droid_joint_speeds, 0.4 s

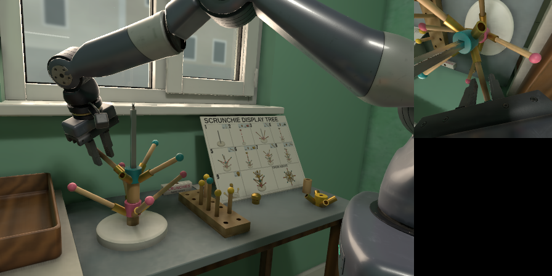R joints -12 69 39 -27 73 24, 712 44 184, 11 -42 -90, 9 91 -41, 27. Torso joints 528. Camera 178 499 357, 47 -87 -17, -87 -48 5

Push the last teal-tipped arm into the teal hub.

[0.00, -0.05, -0.01, 0.02, 0.05, -0.04, 0.76, 0.000]
